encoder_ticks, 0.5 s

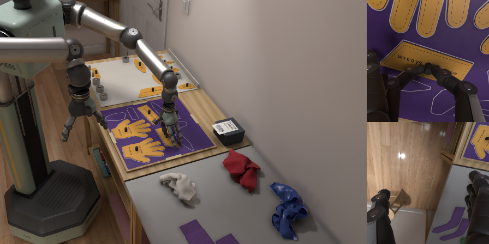R joints 138 47 -130 111 -78 28 85, 491 -303 339, -1 0 -100, 50 87 0, 126, tips 0 -75 145, 23 74 147, 0 74 147, -23 74 147. L joints 79 9 -104 42 -69 5 94, 667 131 36, 3 -3 -100, -85 52 -4, 8, tips 0 14 145, 23 -87 141, 0 -12 146, -23 -78 145. Torso joints 792. Base. Camera 1064 -1123 1197, -19 75 -63, 94 32 10
3616,2586,571,3307,1164,2366,3016,126,0,-75,145,23,74,147,0,74,147,-23,74,147,2950,2146,864,2524,1262,2099,3117,8,0,14,145,23,-87,141,0,-12,146,-23,-78,145,792,0,0,2048

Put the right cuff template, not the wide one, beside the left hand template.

3615,2586,571,3306,1164,2366,3016,126,0,-75,145,23,74,147,0,74,147,-23,74,147,2949,2145,863,2521,1263,2100,3115,10,0,15,145,23,-88,141,0,-13,146,-23,-78,145,792,0,0,2048
